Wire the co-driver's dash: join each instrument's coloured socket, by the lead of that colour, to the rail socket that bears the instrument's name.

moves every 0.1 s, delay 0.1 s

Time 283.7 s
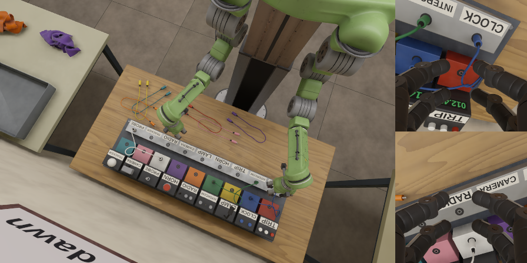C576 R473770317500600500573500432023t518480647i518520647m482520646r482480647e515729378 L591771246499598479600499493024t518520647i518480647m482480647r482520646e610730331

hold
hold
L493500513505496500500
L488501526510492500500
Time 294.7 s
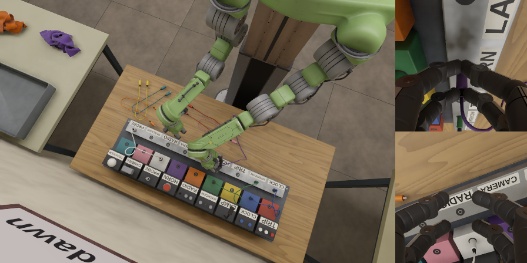C576 R473770318500600500573500432023t518480647i518520647m482520646r482480647e515728378 L524793277539590483540500592000t518504646i518495646m482492647r482510647e564715325

L502511501
L503512501
L503514501
hold
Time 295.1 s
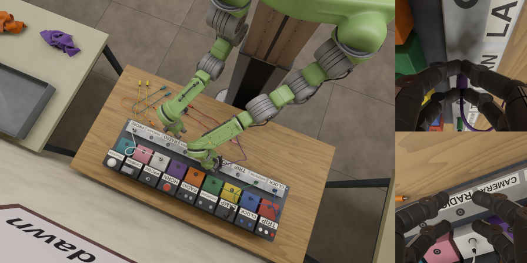C576 R473770318500600500573499432023t518480647i518520647m482520646r482480647e515728378 L524794277540590482539501592000t518504646i518495646m482492647r482510647e563715324

hold
L502509501
L503504501
L503501501
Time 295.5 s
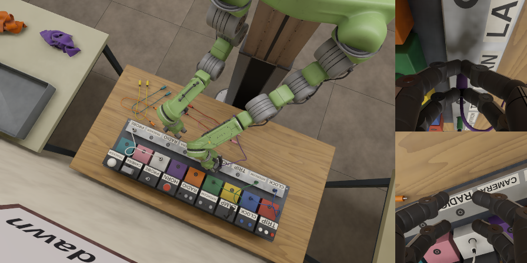C576 R473770318500600500573500432023t518480647i518520647m482520646r482480647e515729378 L524794277540590482539500592000t518504646i518495646m482492647r482510647e563715324

L502500501
L502499501
hold
hold
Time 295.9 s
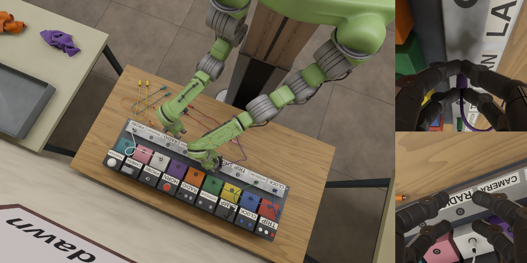C576 R473770317500600500573500432023t518480647i518520647m482520646r482480647e515729378 L524794277539590483539500592000t518504646i518495646m482492647r482510647e564715325

hold
hold
hold
hold
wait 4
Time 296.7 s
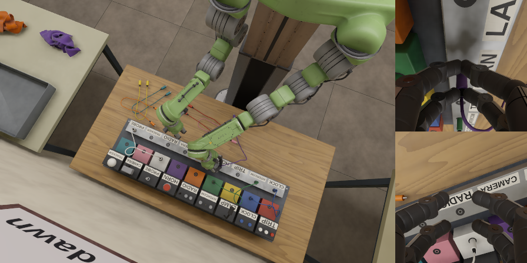C576 R473770317500600500573500432023t518480647i518520647m482520646r482480647e515728378 L524794278539590483540500592000t518504646i518495646m482492647r482510647e564716325

hold
hold
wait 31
R493499507 Lt500475484
R484499514 L500498502t500480488i500530481m500532479r500467480
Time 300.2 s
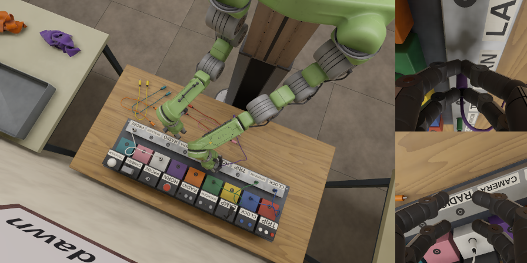C576 R473770317500600500573500432023t518480647i518520647m482520646r482480647e515728378 L524794278539590483540500592000t518504646i518495646m482492647r482510647e564716325

R477499519 L494490504t500497497i500509494m500512493r500487493
R475499520 L487480507t500513501i500488500m500491499r500507499
R476499520e494497502 L481470508t500515501i500485501m500487500r500511500
R479499518e497496501 L483470510500500501500m500484502e490492502
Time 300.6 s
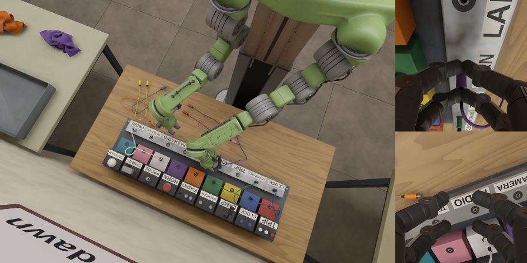C576 R464770324501600500573499432023t518480647i518520647m482520646r482480647e513729379 L521791279539591483540500592000t518508645i518494645m482495644r482506644e563713325

R484499514e495499500 L487470513502503504500i500492501m500492501
R488500511 L495472516505507508500
R494498505 L506477521506509512500r500501500
L518487527507509513500
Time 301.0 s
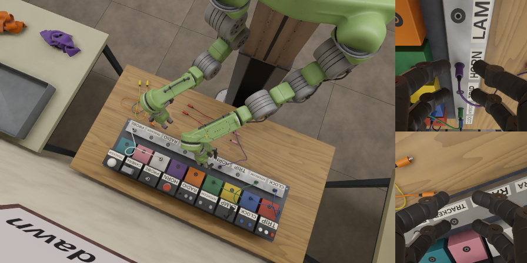C576 R456770330501600500573499432023t518480647i518520647m482520646r482480647e511728380 L515778284533593484544500590024t518520647i518480647m482480647r482520647e564711328

L525493529508510513500e548519521
L527497528509511513500e548519519
R501499501 L528500527510510512500
L528501527510510512500
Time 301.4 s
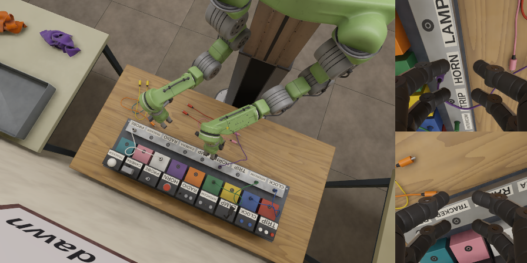C576 R456770330501600500573499432023t518480647i518520647m482520646r482480647e511728380 L523775295512599491557501582024t518520647i518480647m482480647r482520647e583718337

L528502526511510512500
L529502526511511511500
L529502526511511511500
L529502525512510511500
